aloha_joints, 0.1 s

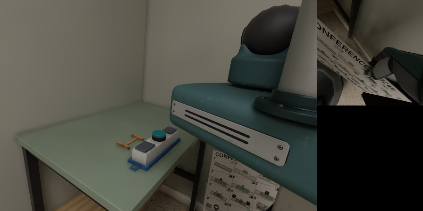R joints 76 72 100 -1 -23, 165 -407 685, -33 36 -87, 50 -72 -48, 0, tips 16 40 124, 21 52 125, 6 53 124. Torso joints 718. Base. Camera -107 387 1133, 79 -55 -26, -55 -83 8
[1.321, 1.263, 1.739, -0.011, -0.400, 0.00, 0.016, 0.040, 0.124, 0.021, 0.052, 0.125, 0.006, 0.053, 0.124, 0.718, 0.000, 0.000, 0.000]

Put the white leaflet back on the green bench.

[1.321, 1.108, 1.842, 0.053, -0.400, 0.00, 0.022, 0.076, 0.104, 0.019, 0.026, 0.112, 0.005, 0.042, 0.119, 0.718, 0.000, 0.000, 0.000]
